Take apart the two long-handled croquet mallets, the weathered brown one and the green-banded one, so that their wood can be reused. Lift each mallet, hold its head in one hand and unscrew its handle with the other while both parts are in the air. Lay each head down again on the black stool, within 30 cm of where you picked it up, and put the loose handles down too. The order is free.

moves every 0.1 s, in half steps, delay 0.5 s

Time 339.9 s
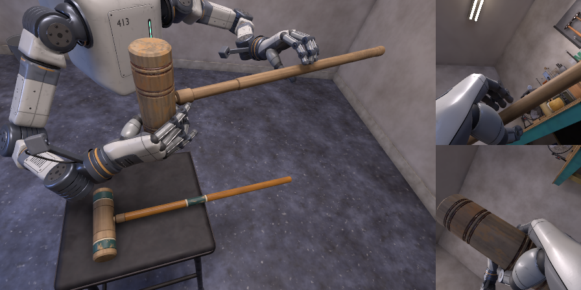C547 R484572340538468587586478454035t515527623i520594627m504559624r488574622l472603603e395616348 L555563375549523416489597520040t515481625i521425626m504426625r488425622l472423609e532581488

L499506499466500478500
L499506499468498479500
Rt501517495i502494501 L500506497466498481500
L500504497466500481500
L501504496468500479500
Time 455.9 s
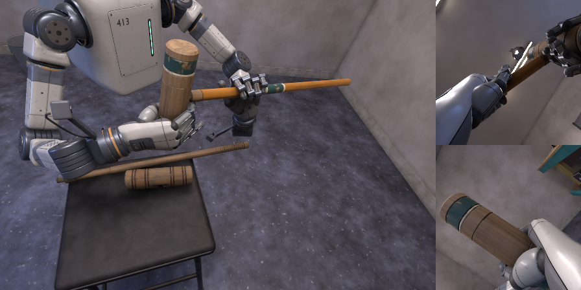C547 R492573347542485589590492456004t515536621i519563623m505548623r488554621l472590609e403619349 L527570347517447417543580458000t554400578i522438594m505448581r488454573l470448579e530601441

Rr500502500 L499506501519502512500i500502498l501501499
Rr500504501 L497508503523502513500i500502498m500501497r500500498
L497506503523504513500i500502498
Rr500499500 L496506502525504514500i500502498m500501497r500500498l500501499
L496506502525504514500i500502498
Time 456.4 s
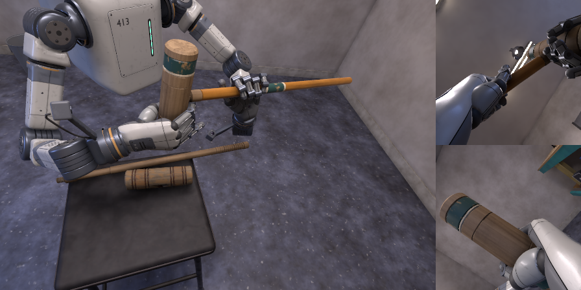C547 R492573347542485589590492456005t515536621i519563623m505548623r488554621l471591609e403619349 L527570347517449416543581459000t554400578i522440593m505450579r488455572l470449578e530601442

L496506502525502514500t501500501i500502498r500500498
L497506503525502514500t504501501i500502498m500501497l500501499
L497506503525504514500t506503502i500502498r500500498
Ri502498500r500501500 L497506503525502514500t508504502i500502498
L496506502526502515500i500502498m500500497r500500498l500501499e497502527
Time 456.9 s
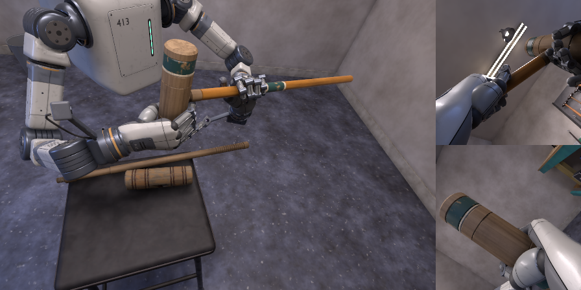C547 R492573347542484589590492456005t515536621i520563623m505548623r488557621l471591609e403619349 L527572347520470407531592477000t555400578i522442591m505452577r488456571l471450576e532600451

L496508504529504515500i500502498
L496510504531504517500i500502497m500500497
Rt499515495r500499500 L495508506532502518500r500500498l500501499
L493510507532504518500m500500497
L493510507535504518500i500502497
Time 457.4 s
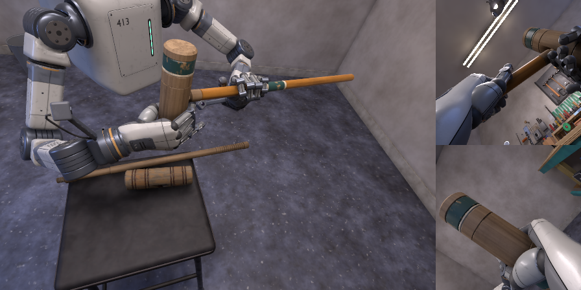C547 R492573347542484589590491456005t515536621i520563623m505548623r488555621l471591609e403619349 L526575347520495402517598498000t560402579i522444589m505453575r489457570l471452575e533598459

L493510507535504518500m500500497r500500498l500501499
Rm500498499r500501500l501500500 L495510509535504518500
Rt499516494i502497500m500497498l501498500 L495510509535502518500i500502497m500500497
L496508510537502519500l500500499
L495508512537502519500m500500499r500499499
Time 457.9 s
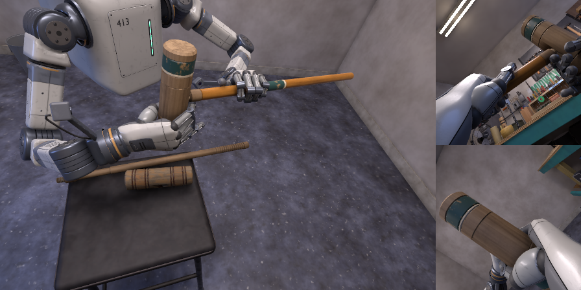C547 R492573347542484589590492456004t516536621i520563623m505548623r488555621l471591609e403619349 L525578348514525404502597526000t565404579i522445587m505454574r489457569l471453574e534596466

Rt498515495r500499500l500498501 L495506512535502518500i500501497l500500499
L494506510535502518500l500500499
L494506510537504519500
Ri501498500m500499500r500501500l501501500 L494506510537504519500r499500499l500500499e497410492
L495506512535502518500l500500499
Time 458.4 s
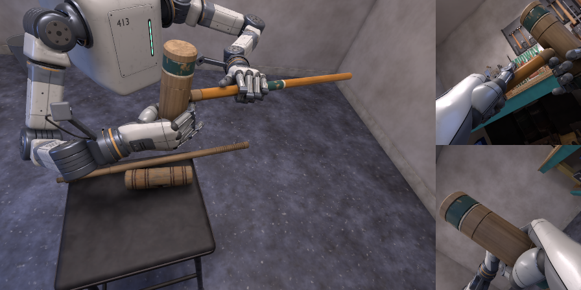C547 R492573347542484589590492456003t516537620i520562623m505547622r488555621l472588609e403619349 L523581351503555417487583554000t566404578i522447585m505454573r489458569l471454573e540577468

Rl501503499 L495504512536502516500
Rm500499500r500499500 L495504512534502516500i500501497l500500499
L496502510531500514500e478426483
L498500509531500514500m500500497r500500497e485454481
L496500510533502514500e495480482
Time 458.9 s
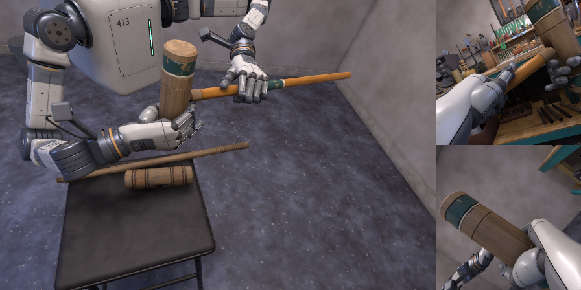C547 R492573347542484589590492457004t516536621i520562623m505547622r488555621l472587610e403619349 L520582355488577437477559577000t567404578i522446584m505454574r488458570l471454571e542556468

Rt499515495i502498501r500501500 L495500512535504518500m500500497e500494479
L494500513537506519500m500500497r500500497
L492498512538506518500
Rl499500500 L492498512538504518500
L494498510538504518500m500500497
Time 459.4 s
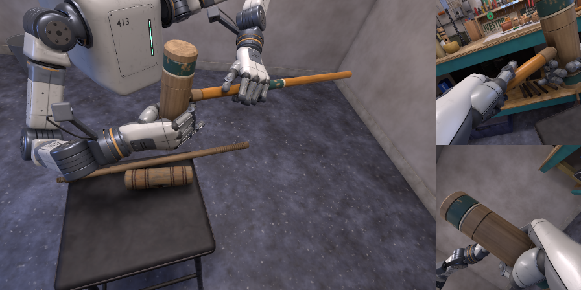C547 R492573347542484589590492457004t516537621i520563623m504548623r488554621l472590609e404619349 L519582358473588461471532590000t568405577i522446584m505455574r488458569l471454571e537537464

L495498512537504519500i500501497r500500497l500500499
Rr500499500 L494496510537506519500
L494494510538506518500m500500497
L495496509532504515500
L496498507526504510500e491492465
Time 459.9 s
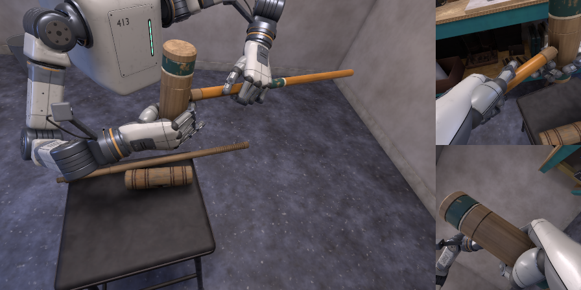C547 R492573347542484589590492456005t516536621i520563623m504548623r488555621l472590609e404619350 L517581362457589490473498596000t569405577i522446584m505455572r488459567l471454571e538536458

Rr499501500 L498502506517502505500i500501497m500500497
Lr500500498
hold
L499504501504502498500i500501497r500500498
Lm500500497r500500498
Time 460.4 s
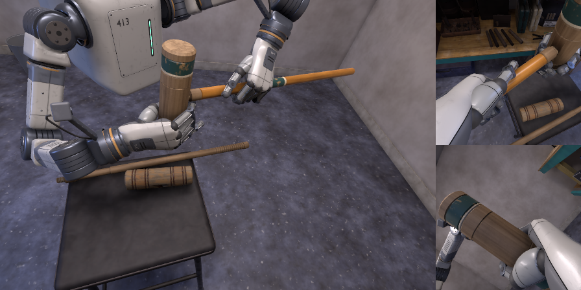C547 R492573347542483589590491456005t516536621i520563623m504548623r488554621l472589609e403619350 L515578365441579516480466592000t570405577i522447583m505456571r488460566l471454570e537536447

L497506503
Li500501497r500500498
L500500500500500500500m500500497r500500498
hold
Li500501497r500500498l500500499
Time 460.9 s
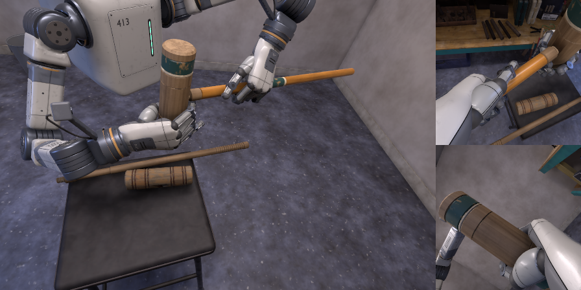C547 R492573347542484589590491456005t516536621i520563623m504548623r487555621l471589609e403619350 L515578365439577521481460590000t569405577i522447583m505456571r488461565l471454570e536535444

Lr500500498
Lm500500497
L500500500500500500500i500501497r500500497
hold
Ll500500499
Li500501497
Li500501499m500500499r500499500l500500501
Li500494508m500495514r500495517l500496508
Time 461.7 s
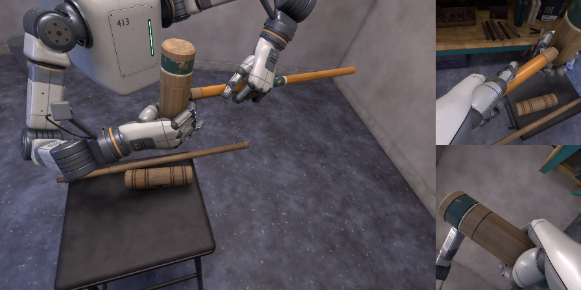C547 R492572347542484589589491456005t516536621i521563623m504548623r487555621l471589609e404619350 L515577365439576521481461590000t569405578i522448582m505457570r488462564l471454570e536535444

Li500484517m500475535r499475537l499488516
Rt500515494l501502499 Li501472520m500463536r499464536l497478519
Lt497500501i501475515m500464526r499469524
Li501486506m500479509r499484508l498489506
Lt498500501i500495501m500491503r499491503
Li500499500
Lt498499501
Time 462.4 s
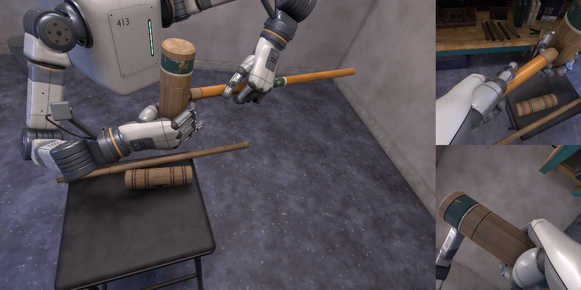C547 R492572347542484589589491456005t516536621i521563623m504548623r487555621l471589609e404619349 L515577365439576521481461590000t567405579i522444591m505452585r489457581l471450578e536535444

Lt499500501
hold
hold
L499502501t499500501
L499506501501500499500
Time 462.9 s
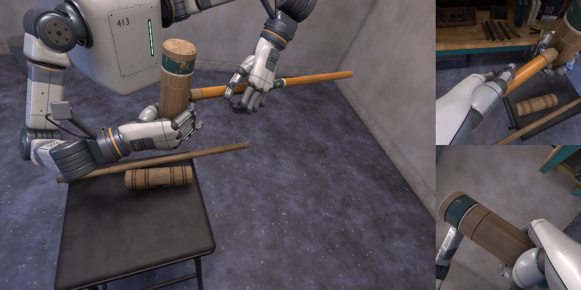C547 R492573347542484589589491456004t516537620i520563623m504548623r487555621l472588609e403619349 L515577365439576521481461590000t564404579i523420605m505416611r487423605l468432591e536535444

L499510499500502494500t499500502
L501508493495502493500
L503506487490500491500
L505504483484498488500t500501501
L506500484478496486500t498499500
Rt499514495l500503499 L508498485472496483500
L508498488469496483500t500500499e502496537
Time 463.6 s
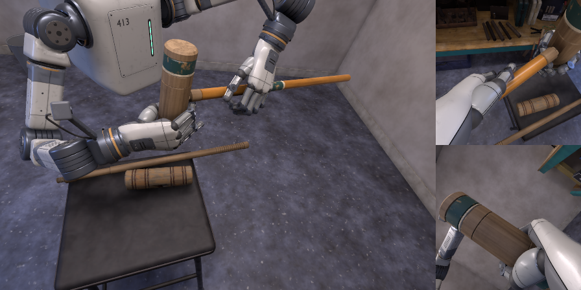C547 R492573347542485589590492456004t517537620i520563623m504548623r487555621l472588609e403619349 L515578364441578520481462590000t565404580i523419605m505416611r487422605l468432591e536535444

L507500493468496482500
L505500494466496481500t502501499
L502500494468496482500
L502500494468496482500
L505500494466496481500
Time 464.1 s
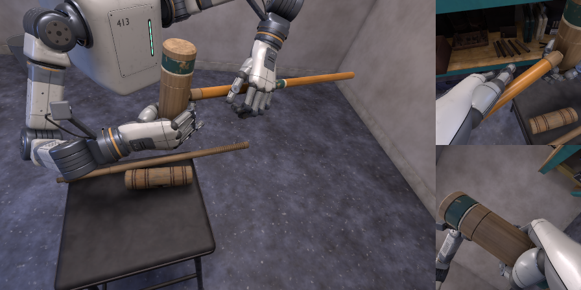C547 R492572347542484589589491456004t517537620i520563623m504548623r487555621l472589609e403619349 L517579360451587503475483595000t563404581i523419605m505416611r487422605l468432591e537536448

L505500494469496481500e490484523
L504500496474496485500
L500500497475498486500
L500500497475498486500e517540517
L501500496474498485500
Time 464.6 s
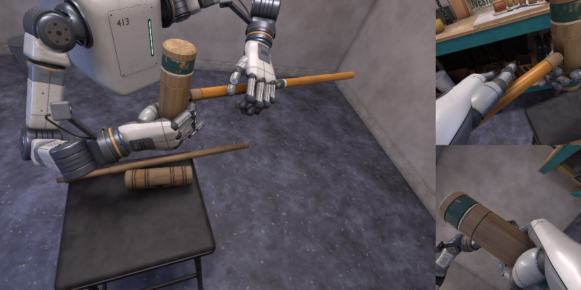C547 R492573347542484589589491456004t517537620i520563623m504548623r487556621l472590609e403619349 L519579357467591474472517594000t564404580i523419605m505416611r487422605l468432591e537535458

L505498494469496483500
L505496494468496482500
L505496494466496481500
L505496494466496481500
Rt498514496r501499500 L505494494466496481500
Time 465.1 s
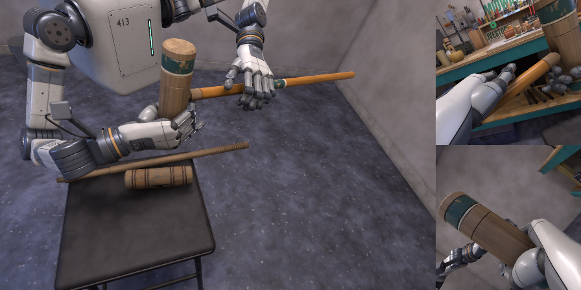C547 R492572347542484589589491456004t517537620i520563623m504548623r487556621l472590609e403619349 L520579355481585451474544586000t564404580i523419605m505416611r487422605l468432591e537536464

L504494496466496481500
L503496497466496481500
L503496497466496481500e490570499
L501496496466496481500
L501494496468496479500
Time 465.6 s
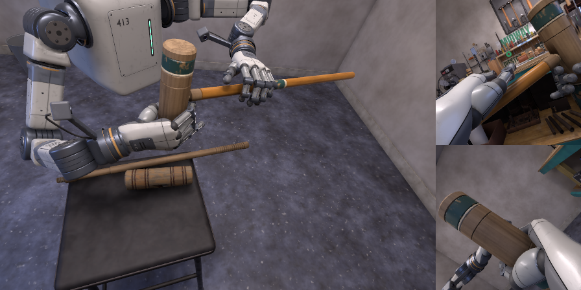C547 R492573347542484589589491456004t517537620i520563623m504548623r487556621l472590609e403619349 L522578352496568427481571568000t564404580i523419605m505416611r487422605l468432591e542559468

L501494501468496479500
L498490509466496481500
L498488517468494482500e473554506
L494484524468494482500e478536510
L495484530466496481500
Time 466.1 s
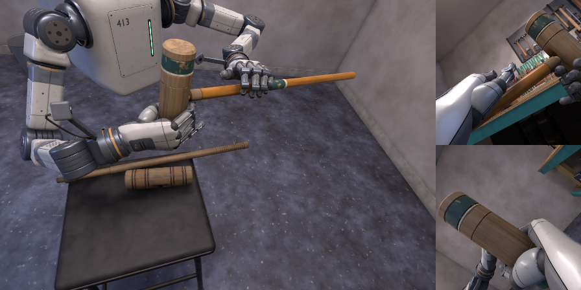C547 R492573347542484589589491456005t516536621i520563623m504548623r488555621l472590609e403619349 L523575351509542410493591542000t564404580i523419605m505416611r487422605l468432591e540579468

L495488536469496481500
L496494544471496482500
L497502551471496485500
L503512554474492490500
L510520549474486499500
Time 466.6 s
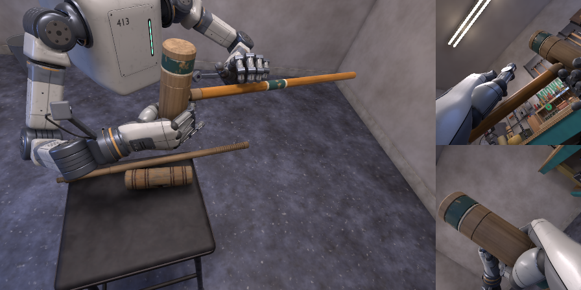C547 R492572347542484589589491456005t516536621i520563623m504548623r488555621l472590609e403619349 L523571355518511402509599513000t564404580i523419605m505416611r487422605l468432591e533595469

L515524543476482506500
L522524536477478511500
L523524531478476515500
L523524528480478517500
L520520523481480515500
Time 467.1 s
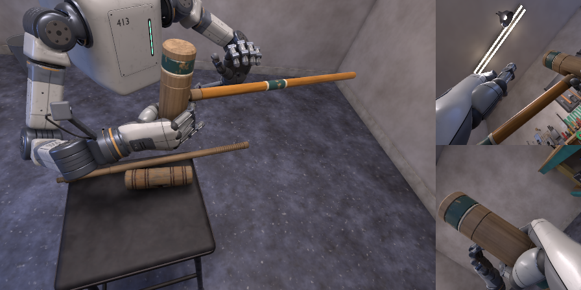C547 R492573347542484589589491456005t516536621i520563623m504548623r488555621l472590609e403619350 L523570368523483404521597488000t564404580i523419605m505416611r487422605l468432591e530597476

L514514518488484511500
L509508511492490506500
L503504505
hold
hold
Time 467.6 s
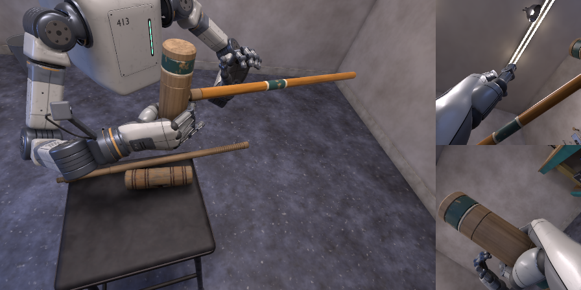C547 R492572347542484589589491456005t516536621i520563623m504548623r488555621l472590609e403619350 L529576377544468416513595471000t564404580i523419605m505416611r487422605l468432591e524605476

hold
Lt501501501i500500501
Lt510516511i500496510m500498503r500499502
Lt509547530i499486518m499495506r500497505l501496505
Lt485576542i498479517m499485512r501484513l502485513
Lt444590532i498479507m499484510r501477514l502469511
Lt448562516i499491501r501480509l503472506
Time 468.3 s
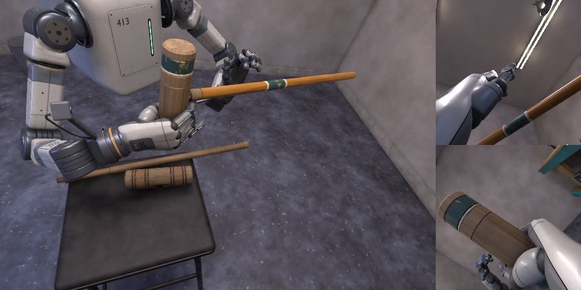C547 R492573347542484589589491456005t516536621i520563623m504548623r488555621l472590609e403619350 L531578379550466421511594467000t564404580i523419605m505416611r487422605l468432591e521609475

Rt500515495r499501500l499502499 L500500500t463531502i500498500m500494502l502481498
Lt487514497m500496502r500496501l502494498
Lt494507498m500497501r500496500l501498499
Lt496504498r500497500
L503498500t497490501i500509501m500510500r500510500l500506503
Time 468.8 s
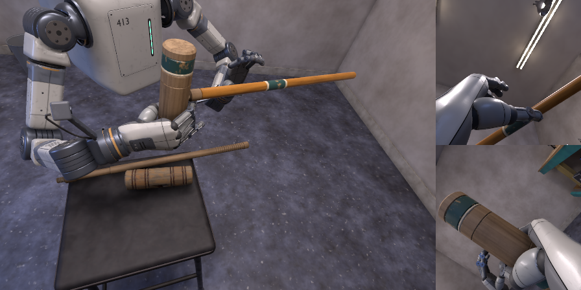C547 R492573347542484589589491456005t516536621i520563623m504548623r488555621l472590609e403619350 L531578379550466421512594467078t541490626i521395624m504399624r487402620l470407605e522608475

L510498501497500497500t498484501i500512501m500512500r500512500l500508505
R500498500501500496500 L520496502491500492500t499485501i500513500m500512500r500512500
R499498499502500494500 L533494505486498485500t500488500i500511500m500512500r500511500l501510504
R499500499504500493500 L544494504482498481500t500488500i500512500m500512500r500512500l501510503
R499500499505500491500 L553492504478498480500t500488500i500513500m500512500r500512500l500511502
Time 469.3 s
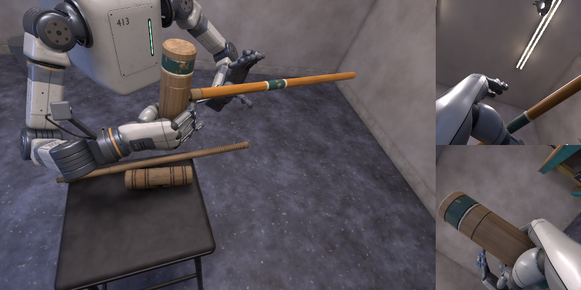C547 R492573347542484589589491456005t516536621i520563623m504548623r487555621l471589609e403619350 L531578379550466421512594467096t516511623i521395624m504394625r487393622l472396602e522608475

R499498499505500491500 L554490505476498479500t500495500i500510500m500511500r500511500l500507501
R499498499505500491500 L549490506479498479500t500497500i500505500m500505500r500505500l500505500
R499500499504500493500 L540492503483498483500t500498500i500502500m500504500r500504500l500505500
R499500499502500491500 L528496501490498491500t501495499i500503499m500501499
R499498499502500491500 L516498500494498495500t500499500i500501500m500501500r500501500l500502500
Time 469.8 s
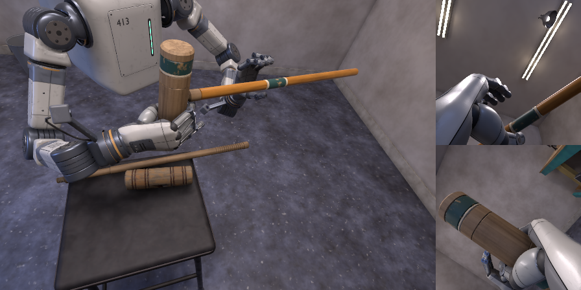C547 R491573347542482589589489456005t516536621i520563623m504548623r487555621l471589609e404620351 L539576380546451426522587456058t515489625i521416625m504415625r488415622l473412609e524608471

R499498499 Ll500501500
R500498500503500497500t499515495m499500500r500499500l501503499 Lt500501500
hold
R500496500501500496500
R500498500
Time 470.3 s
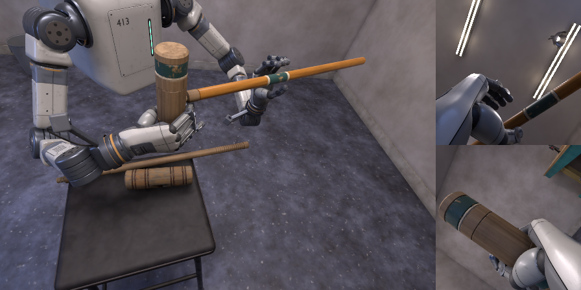C547 R491573346541476588588486455005t516536621i521563623m504548623r487555621l471589609e406622353 L550573382538434435535575444043t515482624i521425625m504423625r488423622l472421609e526607461

Rt499516494i501497500m501497498r500501500l501498501
L501498499t500498500i500501500m500501500r500504500l500504500
L505492494t501489499i500506499m500503499
Rt499515495m500499500l501500500 L509486487t500498500i500501500m500501500
L512482481t501488498i500507499m500504499
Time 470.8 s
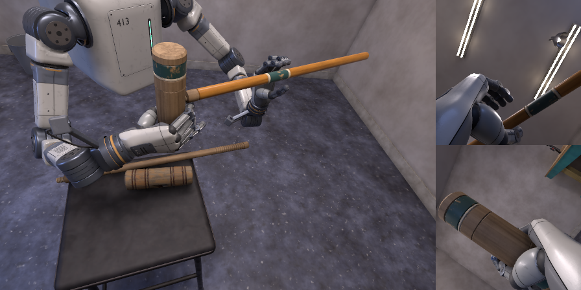C547 R491572346541475588588485455005t516536621i521563623m503548623r488555621l472592608e406622354 L550573382538433436536574444044t515483624i521424625m504423625r488423622l472421609e526607460

L511480478500502500500t499500500i500500501m500501500
L510482482t500490498i500505499m500503499
L508488488t499506501i500498500m500501500
L504494493i500498500
Lm500500501
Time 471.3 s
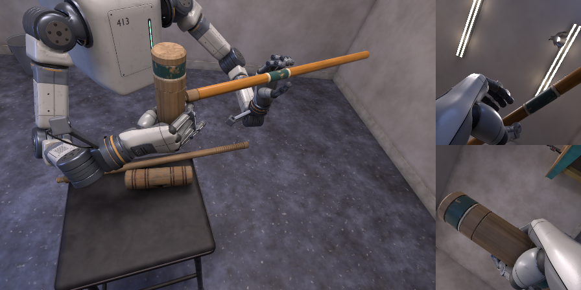C547 R491572346541475588588485455004t516536621i521563623m504547622r488555621l472590609e406622354 L551571380538433436536574444036t516477624i521427625m504425625r488427622l472425609e527607459

hold
hold
L499498501t500496500i500504500m500505500r500505500l500505500
L500496503
L501496501t500496500i500504500m500505500r500505500l500505500
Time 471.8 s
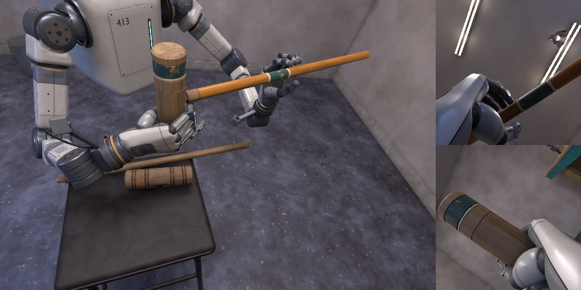C547 R491572346541475588588485455004t516536621i521563623m504548623r488555621l472591609e406622354 L554568376537433436536574443034t515477624i521428625m504428625r488427622l472425609e528605455

L500498500501500499500t500496500i500504500m500505500r500505500l500505500
Li500504500m500505500r500505500l500505500
Lt500497500i500504500m500505500r500505500l500505500
Lt500497500i500504500m500506500r500506500l501506500
R499498501501498496500m501500500r500499500l500501500 Lt500499500i500504500m500500499r500506500l501506500
Lt500501500i500505500m500499499r500500499l500505500
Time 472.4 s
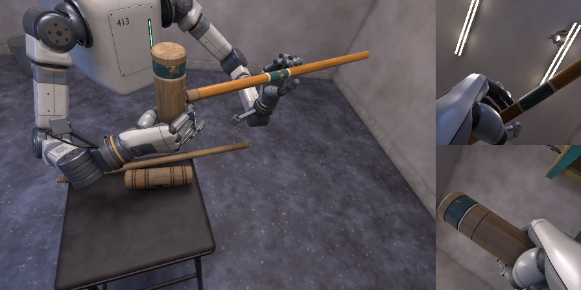C547 R491572346541475588588485455004t516536621i521563623m504548623r488555621l472591609e406622354 L554567376537433436536574444027t515474624i521432625m504433625r488432622l472430609e528605455

Lt500499500i500501500m500502499r500502499
Ri501497500m500498499r500501500 Lt500493499i500501499
Lt501489498i500503499m500504500r500501500
Lt501484496i500507498m500505499r500502499
L500498500503500503500t502476492i499512496m500508497r501504499
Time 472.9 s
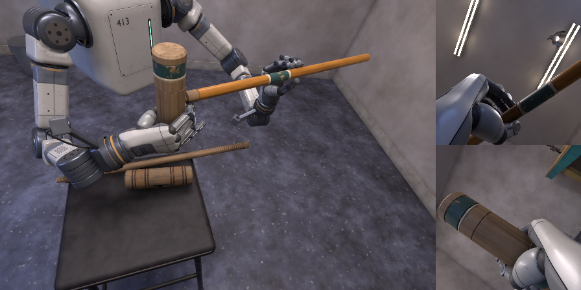C547 R491573346540475588588485455005t516536621i520563623m504548623r488555621l472591609e406622354 L554567376537433435536574444020t515473625i521437625m504437625r487439622l473439609e528605455

Rm500499500r500499500 L500498503510500506500t503470488i499515494m500510496r501505498
L499496504519500512500t503470488i499515494
L499496504526500515500t503469488i499516495m501511496l500502500
L500494503529500518500t503469487i499515495m501510496r500503499
Rr500501500 L500494503534500519500t503468487
L499494504534500519500
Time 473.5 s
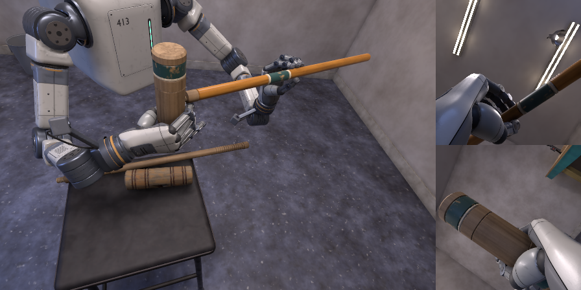C547 R491572346540475588588485455005t516536621i520563623m505548623r488555621l472591609e406622354 L554567376538435434535576445017t515471624i521438625m504439625r488439622l472441609e529605456

L499494504534500519500
L500494503534500519500
L499492501532502521500t502471488l501502499
L499492501532502521500
L500494503532502521500
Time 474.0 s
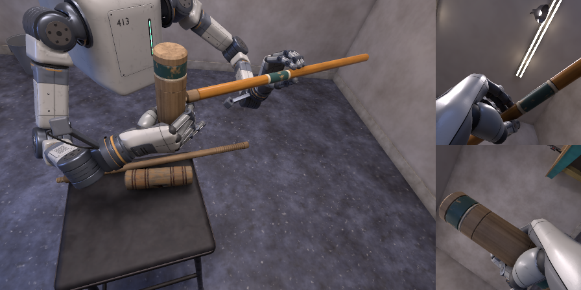C547 R491572346540474588588485455005t516537621i520564623m505548623r488555621l472590609e406622354 L554567376546461420523592468015t515470624i520440625m504440625r488439621l472443609e529601470

Rt499516494i501496500m500497498r500499500l500499500 L500492503532500521500t502473489i500513495m500508497l501505499
L499490501534500519500t502486494i500509497r500501500l501504499
Rt499515494i501498500m500499499l501501500 L500492500534500519500t503484493i500511496r500501500l500501500
Rm500500501r500501500 L501490501531500519500m500503500
L503492500531500519500t503483492i499512495m500504499r500501500
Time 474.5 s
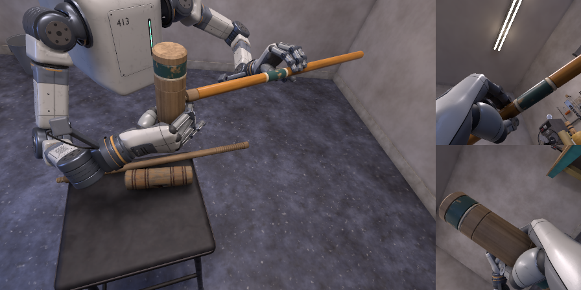C547 R491572346539475588589484456004t516536621i520563623m505548623r488555621l472590609e406622354 L554567376550497414505600499001t516461622i520445623m505446623r488441621l472440609e530591484

L501492499532500521500t503483492r500501500l500501500
L501492499535500521500i499513495m500504499
Rt500514496m500498499r500499500l501499500 L501494499535500521500t503483492r500501500
L501494499534500519500t503482492i500514495r500501500
L503496497534500519500t503482491i499515494m501504498
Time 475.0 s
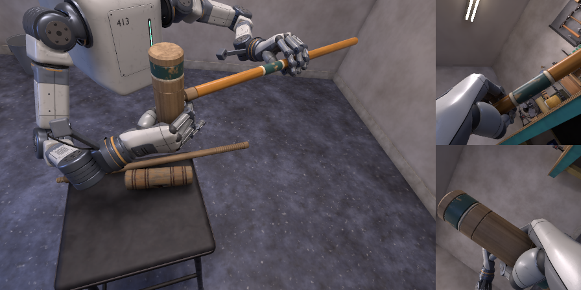C547 R491572346539474589589484457004t516537620i521563623m504548623r488555621l472590609e407622354 L554566377548532418487595529000t516454620i521446624m504449623r488443620l473443609e531579491

L503496497534500519500t503481491m501505498r500501500l500501500
L501496496535500521500r500501500
Ri500496500r500501500l500499500 L500494497535500521500
Rm500499499r500499499l499499500 L500496497534500519500i498516493m500505498r500501500l500501500
L501496496534500519500t503481490r500501500
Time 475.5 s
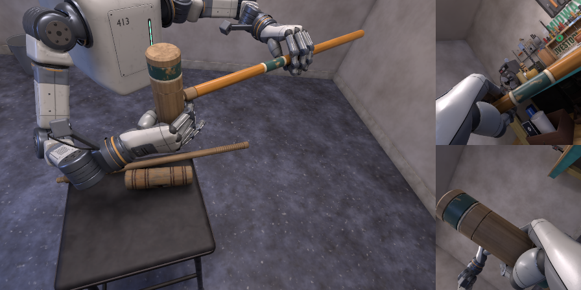C547 R491572346539474588588484456005t515537621i521564624m504548623r488555621l473590609e407623354 L554565376539563433471577556000t516453620i522446625m504451623r488444620l473444609e533569489

Rt502514495r500497499l499499500 L502496494534500519500
L502496494534500519500r500501500l500501500e514470445
Ri500494498r500499499 L502496494534500519500r500501500
Ri500493498r500501500l500499500 L502496494532500518500
L501498496519500512500r500501500l500501500
